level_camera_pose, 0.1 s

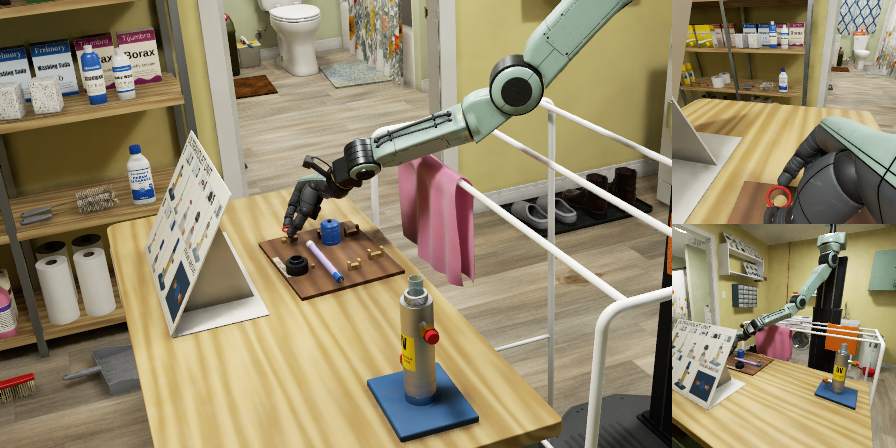R -164 779 1702, -56 82 -13, -23 0 97, 15, tips 20 31 149, 21 77 150, 8 53 87, -13 49 78. Camera 830, -3 42 91, 100 8 0
R459695676444582487477500597015t500500500i500500500m500500500r500500500

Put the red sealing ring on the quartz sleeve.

R460691673445583487476500597013t500502500i500499500
